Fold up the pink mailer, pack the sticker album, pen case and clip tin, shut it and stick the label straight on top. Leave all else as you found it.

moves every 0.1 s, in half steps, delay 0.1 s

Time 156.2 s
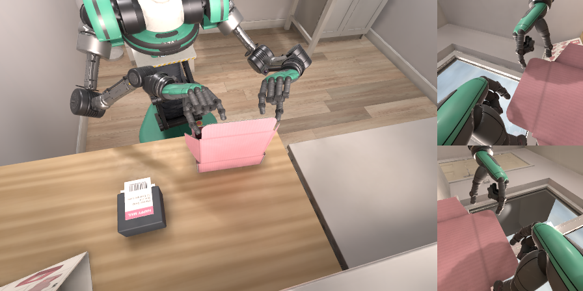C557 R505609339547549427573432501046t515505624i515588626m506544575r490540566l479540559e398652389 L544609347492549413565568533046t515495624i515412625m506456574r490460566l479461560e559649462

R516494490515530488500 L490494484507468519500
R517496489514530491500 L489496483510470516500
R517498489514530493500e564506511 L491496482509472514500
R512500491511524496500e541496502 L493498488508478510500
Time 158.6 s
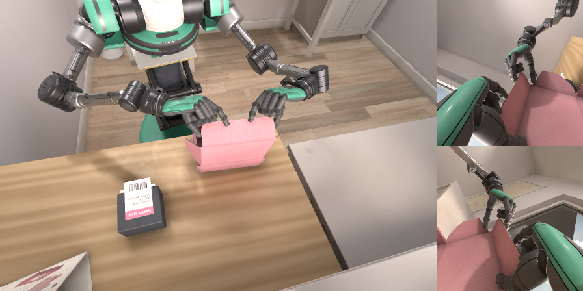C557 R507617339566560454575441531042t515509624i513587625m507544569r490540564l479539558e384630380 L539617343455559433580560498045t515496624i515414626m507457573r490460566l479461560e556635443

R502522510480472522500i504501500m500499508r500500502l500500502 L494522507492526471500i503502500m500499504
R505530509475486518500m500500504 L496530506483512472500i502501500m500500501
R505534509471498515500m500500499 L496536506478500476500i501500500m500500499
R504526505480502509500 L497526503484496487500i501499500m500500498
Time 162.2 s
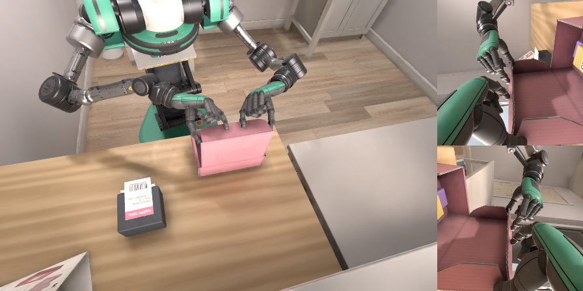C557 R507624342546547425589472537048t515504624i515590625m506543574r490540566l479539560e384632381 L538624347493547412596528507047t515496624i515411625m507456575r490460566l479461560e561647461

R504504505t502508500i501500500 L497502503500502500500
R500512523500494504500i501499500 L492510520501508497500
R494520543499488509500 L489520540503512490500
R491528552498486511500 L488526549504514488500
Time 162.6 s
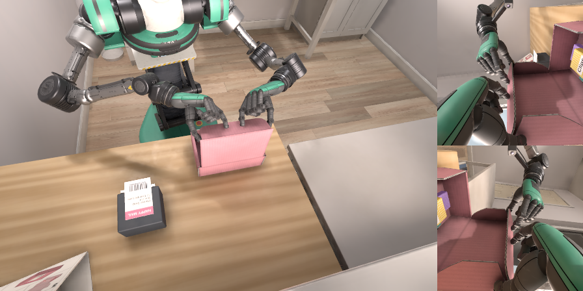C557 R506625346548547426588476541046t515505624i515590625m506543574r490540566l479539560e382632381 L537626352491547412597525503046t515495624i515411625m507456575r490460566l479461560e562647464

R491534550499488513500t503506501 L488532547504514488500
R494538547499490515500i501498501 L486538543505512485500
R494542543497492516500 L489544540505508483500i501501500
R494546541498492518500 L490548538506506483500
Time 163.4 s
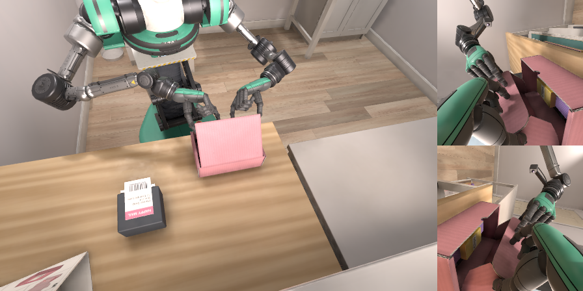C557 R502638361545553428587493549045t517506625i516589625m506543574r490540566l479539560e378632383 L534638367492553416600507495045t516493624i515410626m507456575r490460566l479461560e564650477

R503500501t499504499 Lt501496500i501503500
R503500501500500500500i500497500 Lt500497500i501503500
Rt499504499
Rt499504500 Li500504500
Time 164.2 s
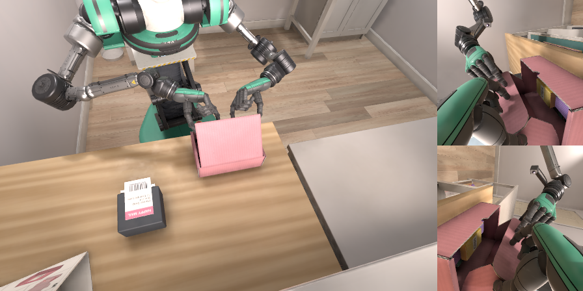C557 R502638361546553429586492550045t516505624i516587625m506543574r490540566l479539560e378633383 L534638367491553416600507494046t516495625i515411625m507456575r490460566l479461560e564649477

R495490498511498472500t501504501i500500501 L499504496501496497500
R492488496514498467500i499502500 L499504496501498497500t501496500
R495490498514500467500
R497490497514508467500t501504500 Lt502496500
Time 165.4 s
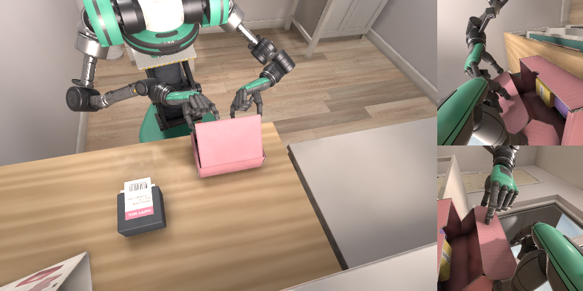C557 R502633357548550428580441512046t517505624i515588625m506543574r490540566l479539560e385661402 L534639367493553416600506495047t517496625i515412625m507456575r490460566l479461560e565649477

R512502491522516524500
R512504493517508530500t502504500
R508506499512500527500 L498506501t501496500
R503516509504494518500 L498516505500498496500
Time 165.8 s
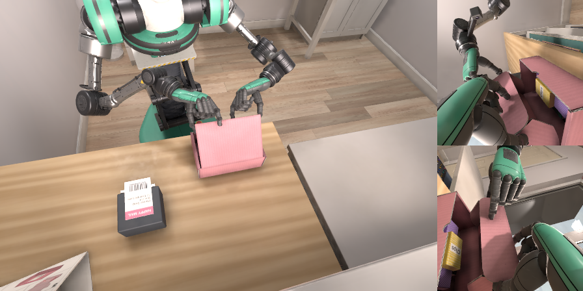C557 R503635356533567433590456500047t517504624i514589625m506543574r490540566l479539560e394657395 L533639367493553416600506495046t518495624i515412625m507456575r490460566l479461560e564649477

R498524518496490506500i501500500 L495524510501498491500
R495528521494488500500 L495528510501498491500
R496528518493488498500 L495528508502498493500t501496501
R496528518493488498500t501505500 L496530508502498493500i500501500
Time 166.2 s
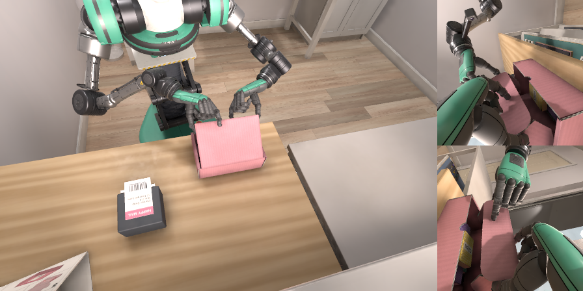C557 R502640359537565433590457508047t518504624i514590625m506543574r490540566l479539560e389658397 L533644369496554416600501496046t519495624i516413625m507456575r490460566l479461560e565650481

R496528518491488499500i502499500 L496530508
R497530516491488499500 L498530505500498494500
R497530516493488498500i502498500 L497530503502498493500t499497500i499500500
R499530513496488500500i502498501 L496528501502498493500
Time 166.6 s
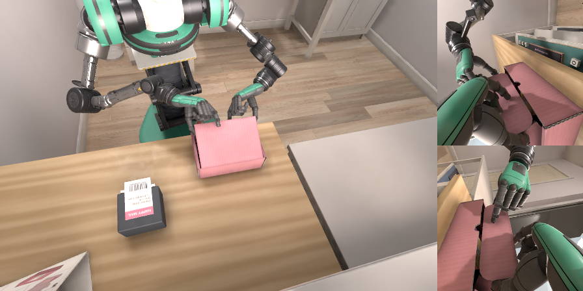C557 R501646362543560432588457517047t519505624i514589625m506543574r490540566l479539560e383659400 L532650371499555416600497497046t520495625i516412625m507456575r490460566l479461560e564651484

R498526511496488501500 L498524501
R498516507 L500514500t498497500
hold
Ri503497500 Li499499500
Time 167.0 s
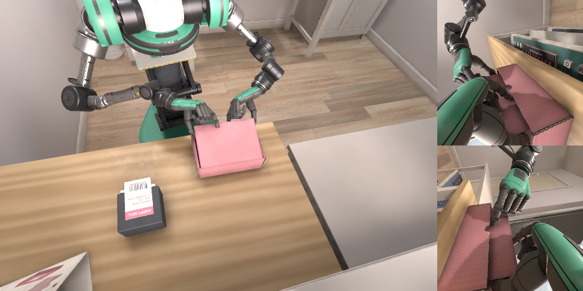C557 R501649363546559433587457522046t519505624i514589626m506543574r490540566l479539560e379658401 L532654371500555417600495497046t520495624i515412625m507456575r490460566l479461560e564652485

Rt499504500 Lt497497500
R494504502500498504500 L505496502
R478510498499494515500t499504501 L517492513
R468518495498492522500t498503501 L526482525i499501501e514482527
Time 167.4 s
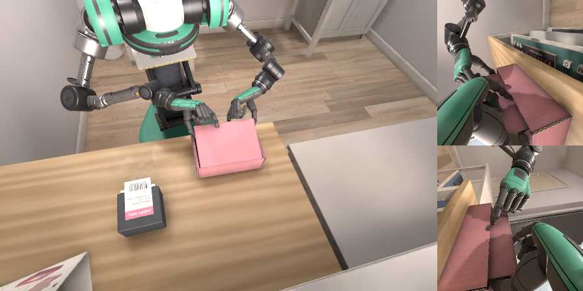C557 R499649362545560434589460524044t520508624i515591625m506543574r490540566l479539560e378656400 L534654373500555417600495497047t518494624i515409625m507456575r490460566l479461560e564651487

R471528496496488525500i503495501 L525470533t498498500i499503501
R480538497496486523500t498498500i503494501 L517464541499500498500t498501500
R488546496497488520500t499494499i503493501 L513462540t498502500i500501500
R493548494500492517500t501490499i504491501 L509466531t499502500
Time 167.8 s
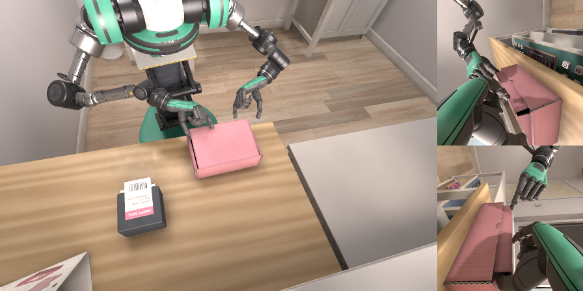C557 R496652363542563435591473532038t513516625i513593625m506543574r490540566l479539560e373649396 L538646381501555416600494497045t515493624i514411626m507456575r490460566l479461560e567646494

Rt504487500i505490502 L505482513i501500499
Rt505485500i506490502 L503496501t500501500
Rt505484500i506489502 L500500496
Rt505482499i507489501
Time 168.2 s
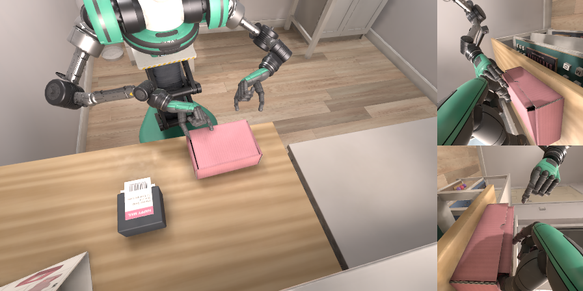C557 R496654363542563435591475534038t511515624i512591625m506543574r490540566l479539560e373648396 L539644383501555416600494497046t515495624i515412625m507456575r490460566l479461560e568645496

R497522491504500505500t506478499i508491502
R497496491505500502500t506471497i509497502
R495478491504502500500t504466495i510504502
R493482492503502503500t503468494i508509501
R492490496500502506500t502476494i505511499
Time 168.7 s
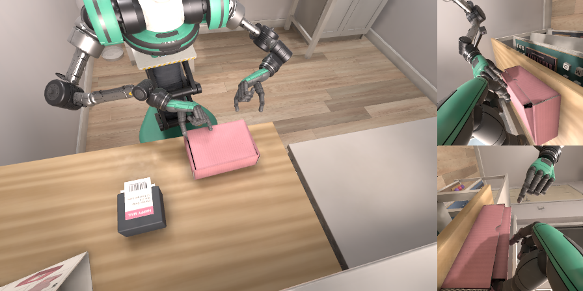C557 R495651362542565437590472532055t518497624i520591627m506543574r490540566l479539560e373647394 L539644382500555417600494497046t515495624i515411625m507456575r490460566l479461560e568645495

R490498497499502509500t501481495i503508498
R491502499499502509500t498483495i501507498
R492506496499500509500t496485496i499504499
R492506496t496486496i494501500
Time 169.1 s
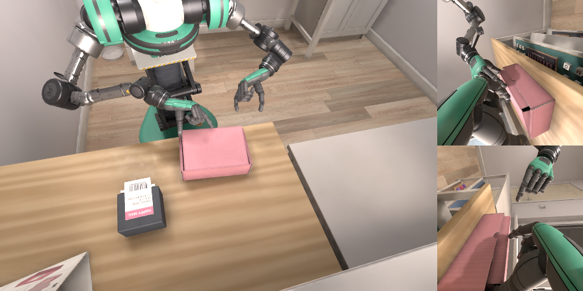C557 R494650362540566436591475532064t519494623i523602625m506543574r490540566l479539560e372646394 L539644383501555416600494497046t515495624i515411625m507456575r490460566l479461560e568645496

R495504498498502507500t497487497i493499500
Rt498487497i494498500
Rt501487497i497499500
Rt499487497
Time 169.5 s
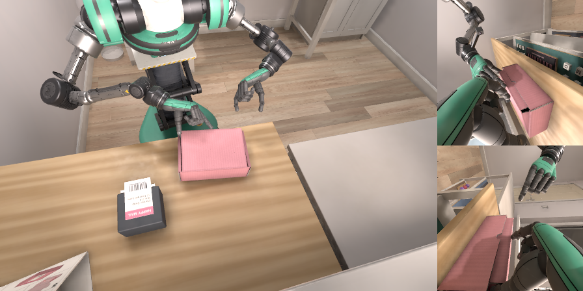C557 R493651362539566436592477533061t518497624i516601625m506543574r490540566l479539560e372645394 L539644383501555416600494497046t515495624i515411625m507456575r490460566l479461560e568645496

Rt499487497
Rt500487497
Rt499488497
L498498488501498497500
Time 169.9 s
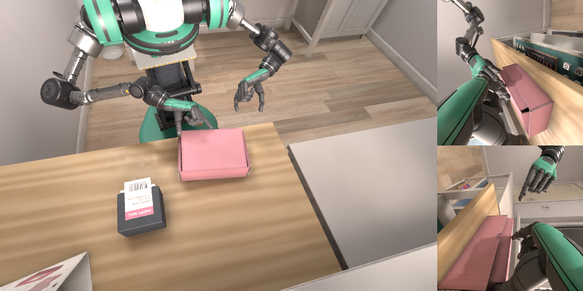C557 R493651362539566436592478533061t519496624i515601625m506543574r490540566l479539560e372645394 L539644383501555416600494497046t515495624i515411625m507456575r490460566l479461560e568645496

Rt499488498 L489494459507494489500
Rt499489498 L481490430511492483500
Rt499490498 L476486413513490478500
Rt498488497 L475484403514488476500
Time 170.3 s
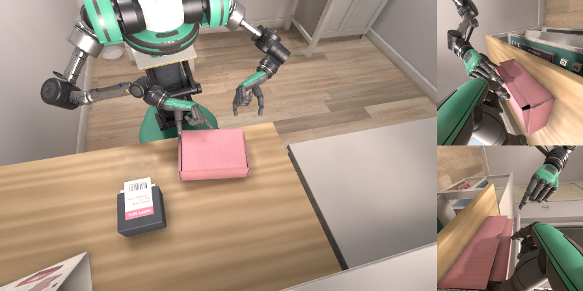C557 R493651362539566436592478533060t519498625i515601625m506543574r490540566l479539560e372645394 L536643373509559420599486500046t515495624i515411625m507456575r490460566l479461560e569643479

L474484401514488476500
Rt498489498 L476492400511490479500
Rt498490498 L487504400509492484500
L497518405505494490500
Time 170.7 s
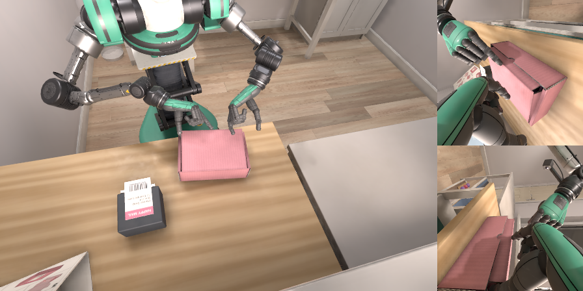C557 R493651361539566436592478532060t519497624i515601625m506543574r490540566l479539560e372645394 L532641352525564427595469505046t515495624i515411625m507456575r490460566l479461560e562637453

Rt498490498 L502530414
R500498500499500498500t497490498 L505536432
R496496500500500489500 L504538464
R494496500501500480500 L502532489
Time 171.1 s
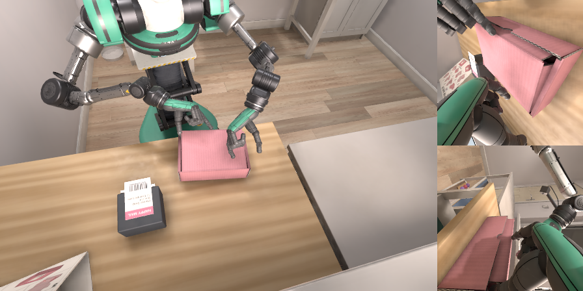C557 R493650361540565436591476533061t518496624i515601625m506543574r490540566l479539560e371646395 L533647335528564429594466506046t515495624i515411625m507456575r490460566l479461560e556636444

R492494501503500473500 L502518499
R489492500504500471500t498493498 L500504500
R487490500503502469500t498495498
R489490500503502469500t499497499 Li500500501
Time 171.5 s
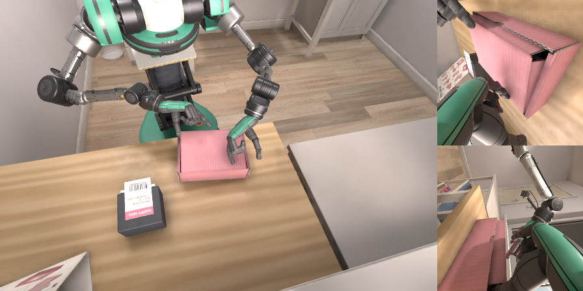C557 R491649361553558438584457532064t516493624i515601625m506543574r490540566l479539560e364647401 L533650335528564428594466507046t515495624i515411625m507456575r490460566l479461560e556637445

R489490500503500469500t500499500
R489492498503500473500t501501501 Li501500501
R493496498501500485500t502502501
Rt502503501
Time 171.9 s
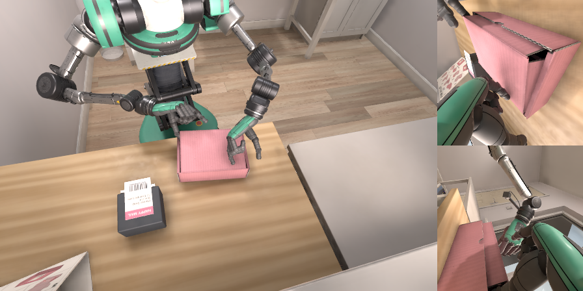C557 R490646361564547439574439530064t516493624i515601625m506543574r490540566l479539560e361649406 L533650335528564428594466507046t515495624i514412626m507456575r490460566l479461560e556637445

R500500500
hold
Rt501502500
R496496501 L502506499i502499499
R490494502
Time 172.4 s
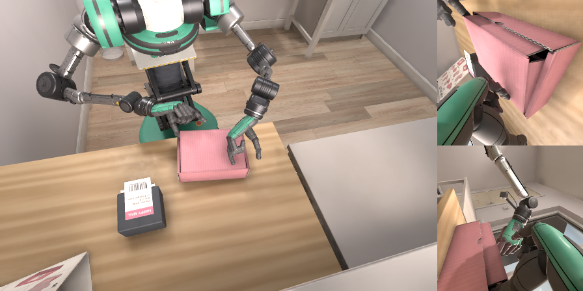C557 R489646361564547439573439530063t517495624i515601625m506543574r490540566l479539560e361649406 L533650335528564428594466507046t515495624i514412626m507456575r490460566l479461560e556637445

R484492502t499501500
R477492500501502502500 Li502499500
R473496497499504509500t498500500
R481500494498506518500t498498501
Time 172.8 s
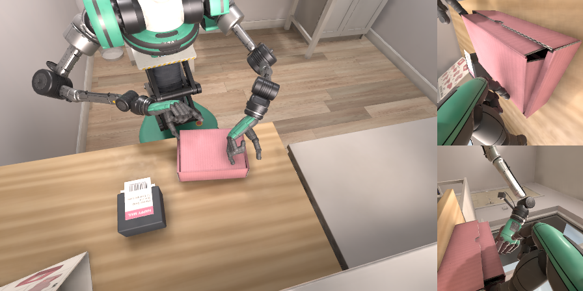C557 R485645361563547438574440529061t517496624i515601625m506543574r490540566l479539560e357645407 L533650335528564428594467507046t515495624i514411625m507456575r490460566l479461560e556637445

R495500493500508528500t499497500
R505500492499510532500t499497500 Li503499501
R510500492500510534500
R511502494500510534500
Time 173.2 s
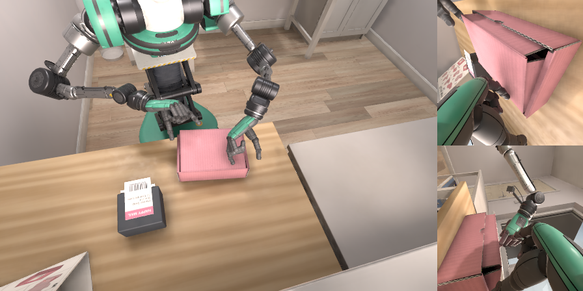C557 R484646359549558434586456525064t515493625i515601625m506543574r490540566l479539560e361645403 L533650335528563428594467507046t515495624i515411625m507456575r490460566l479461560e556637445

R511502494498512535500
R511502494498512535500
R512500491498512535500
R511500494500510530500
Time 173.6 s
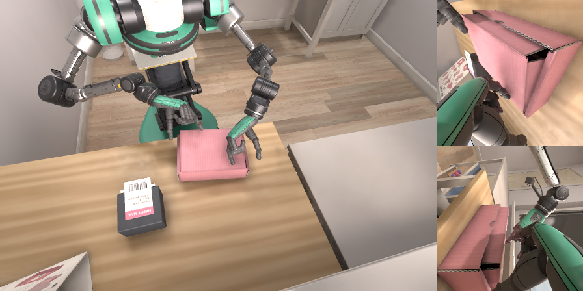C557 R485647358527567431596480518064t515493625i515601625m506543574r490540566l479539560e372646394 L533650335528563428594467507046t515495624i515412625m507456575r490460566l479461560e556637445

R506500498500504517500
hold
R499500498500500500500
hold
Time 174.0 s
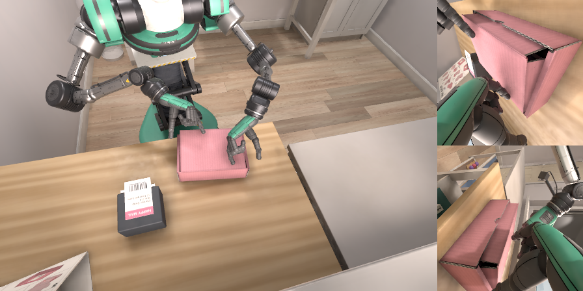C557 R486647357518569430598491516064t515493625i515601625m506543574r490540566l479539560e376646392 L533650335528563428594467507046t515495624i515412625m507456575r490460566l479461560e556637445

R501504502
R498510507
R497518510
R498522507501498502500
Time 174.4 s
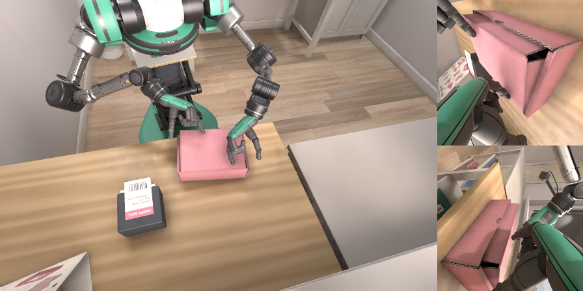C557 R486648358518569430598490516064t515493625i515601625m506543574r490540566l479539560e375647393 L533650335528563428594467507046t515495624i515411625m507456575r490460566l479461560e556637445

R500526504
R500526504499498503500
R500524504499498503500
R501520502 Li501499500
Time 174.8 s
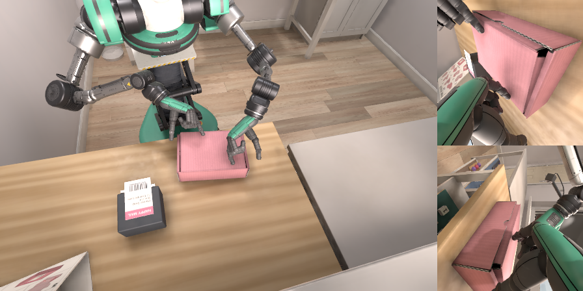C557 R485653359518569430598492517065t515493625i514601625m506543574r490540566l479539560e374648394 L533651335528564428594467507046t515495624i516411626m507456575r490460566l479461560e556637445

R500516500
R500510500
R500506500
hold
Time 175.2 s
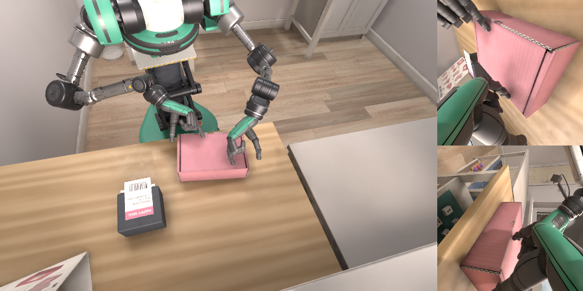C557 R486656359518569430598492517065t515493625i514601625m506543574r490540566l479539560e374648395 L533651335528564428594467507047t515495624i516411625m507456575r490460566l479461560e556637445

Ri502499501 Li500501500
hold
hold
R494472507i502499500 L500486506
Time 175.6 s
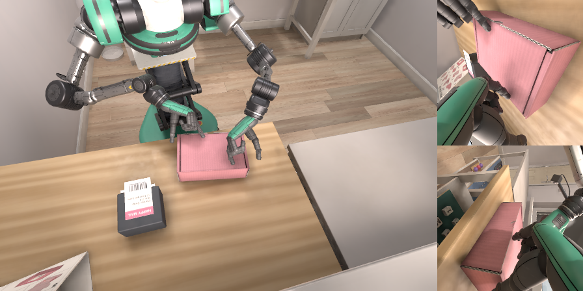C557 R486656360518569430598492517064t515493625i515600625m506543574r490540566l479539560e374648395 L533651335528564428594466507046t515495624i515411625m507456575r490460566l479461560e556637445

R483444513504502499500i502500500 L500468513
R458440501512508491500i500502500 L499456515
R432456482520516486500 L497458514i499500500
R416470469524520483500i499504499 L496474508
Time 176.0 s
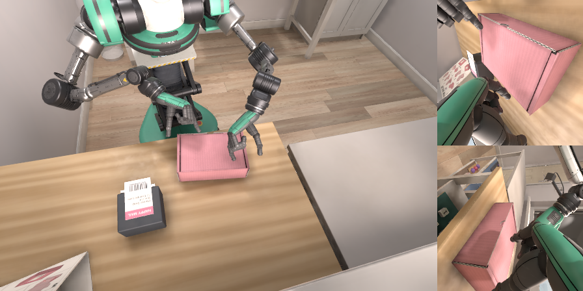C557 R479647360518572433598487513063t515493625i516599626m506543574r490540566l479539560e367643395 L533645337528564428594466507046t515495624i516411625m507456575r490460566l479461560e557635445

R415476465524520483500
R417480466524518483500
R420480468524518483500
R433482474519516487500
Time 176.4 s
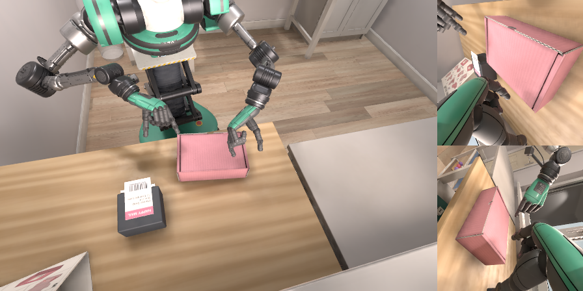C557 R461642353519581444596474495065t515493625i515601625m506543574r490540566l479539560e349629405 L533643338528564428594466507046t515495624i515411625m507456575r490460566l479461560e557635445

R447486479513512489500
R457488482512510491500e464432530
R459488481514510491500e482498528
R442484475517514487500e500576536
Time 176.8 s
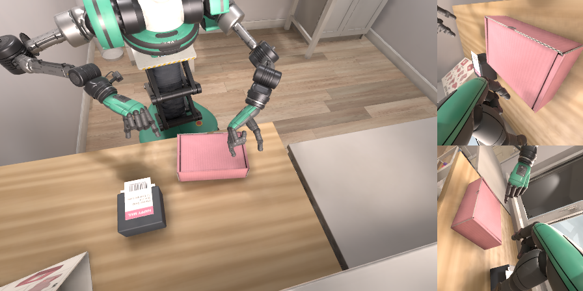C557 R450639349521585451593467483065t515493625i515601625m506543574r490540566l479539560e342618411 L533642338528564428594466507046t515495624i515411625m507456575r490460566l479461560e557635445

R420482468522518484500e506600547
R410480465524520483500
R411480467524520483500
R412480464524520485500
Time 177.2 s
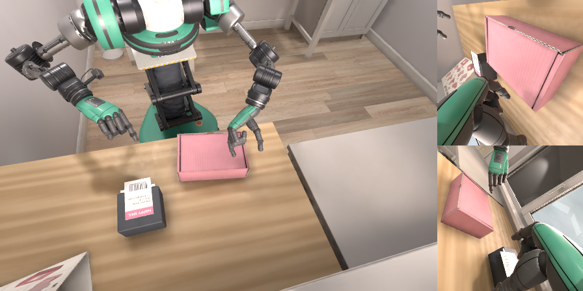C557 R434636343527589462585460466065t515493625i515601625m506543574r490540566l479539560e343635420 L533642338528564428594466507046t515495624i515411625m507456575r490460566l479461560e557635445

R417480465524520485500
R424482468520518486500
R437484474517516487500
R463490486
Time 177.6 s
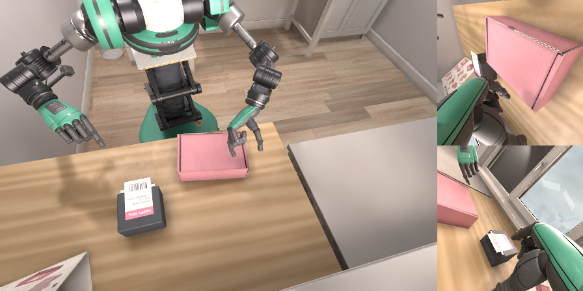C557 R417632336533590473574457449065t515493625i515601625m506543574r490540566l479539560e344639422 L533643338528564428594466507046t515495624i515411625m507456575r490460566l479461560e557635445

hold
R500500500500500500500
hold
hold
B500505499
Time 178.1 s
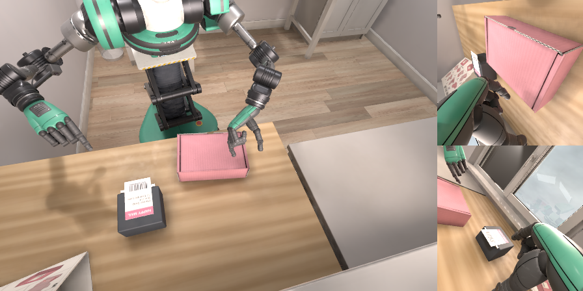C557 R414632335534590474572457446065t515493625i515601625m506543574r490540566l479539560e344639422 L533643338528564428594466507046t515495624i515411625m507456575r490460566l479461560e557635445

B500514497
B499524495
B499533493
B499541491
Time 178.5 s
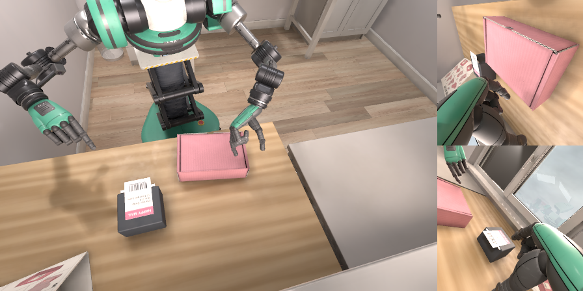C557 R419632338534590474572457445065t515493625i515601625m506543574r490540566l479539560e351639427 L537643340527564428594466506046t515495624i515411625m507456575r490460566l479461560e565635447

B499548489
B499554488
R503498501 B499560487
B499565486
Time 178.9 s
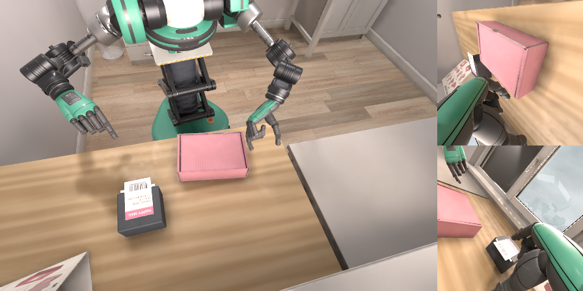C557 R433632348533590473570457443065t515493625i515601625m506543574r490540566l479539560e370639440 L552642345525564427594466503046t515495624i515411625m507456575r490460566l479461560e584635452

B498568485
B499569485
B499569485
B499569485
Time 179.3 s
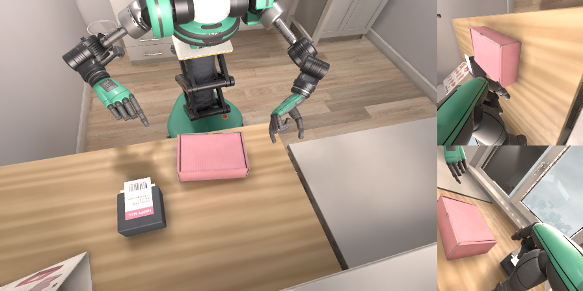C557 R454632360532590471567457440065t515493625i515601625m506543574r490540566l479539560e395639455 L572642353522564426594466499046t515495624i515411625m507456575r490460566l479461560e609635458

L500500500 B498567485
B499563486
B499558488
B499552489
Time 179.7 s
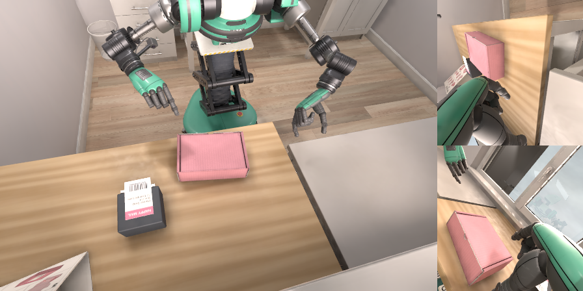C557 R474631371530590470565457437065t515493625i515601625m506543574r490540566l479539560e418639468 L592642359518564425594466494046t515495624i515411625m507456575r490460566l479461560e633635462

B499546490
B499538491
B499529494
B499520496
